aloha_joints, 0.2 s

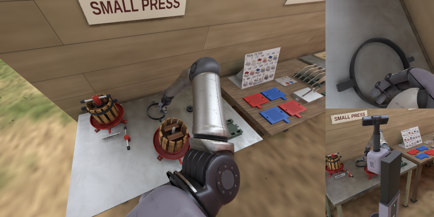R joints 123 43 0 92 -46 -17 2, 454 -352 69, -37 -1 -93, 93 1 -37, 21, tips 13 23 104, 20 56 105, 6 56 105, -9 34 55. Torso joints 846. Base. Head -40 52. Camera 108 -51 711, 47 -39 -79, -64 -77 0
[2.154, 0.745, -0.008, 1.604, -0.802, -0.288, 0.042, 0.25, 0.013, 0.023, 0.104, 0.020, 0.056, 0.105, 0.006, 0.056, 0.105, -0.009, 0.034, 0.055, 0.846, 0.000, 0.000, 0.000, -0.697, 0.909]

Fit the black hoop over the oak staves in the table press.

[2.052, 0.741, 0.055, 1.535, -0.784, -0.288, 0.037, 0.26, 0.013, 0.024, 0.104, 0.020, 0.056, 0.105, 0.005, 0.056, 0.105, -0.009, 0.034, 0.055, 0.846, 0.000, 0.000, 0.000, -0.696, 0.909]
